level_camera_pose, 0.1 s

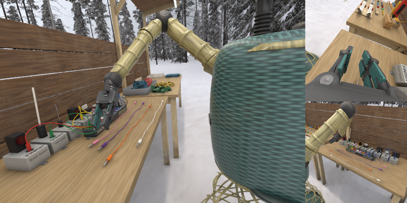R -223 218 547, -11 62 -78, -99 -3 11, 30. Base. Camera 368, -2 26 97, 100 9 0
R444555387489562422401497511030 B500500500

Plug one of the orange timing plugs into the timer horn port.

R448563383486552416401499516030
